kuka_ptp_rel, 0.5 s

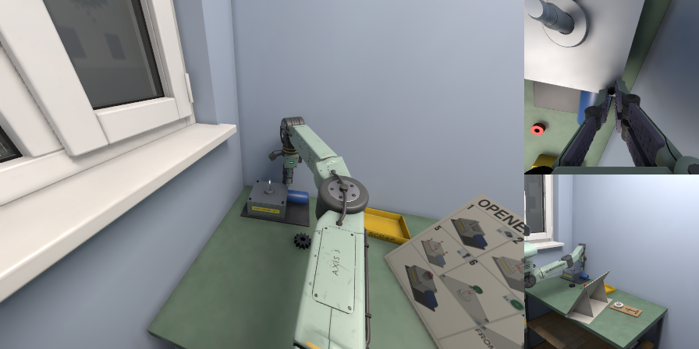R joints 12 103 -90 44 -82 97 -77, 909 118 103, 6 0 -100, 94 32 6, 8. Torso joints 602. Base. Camera 242 27 535, 82 26 -51, 30 -95 0

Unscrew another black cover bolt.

PTP_REL {A1 -1.35, A2 -0.65, A3 1.12, A4 -2.20, A5 -1.21, A6 0.43, A7 -60.20}
GRIP(7.4)
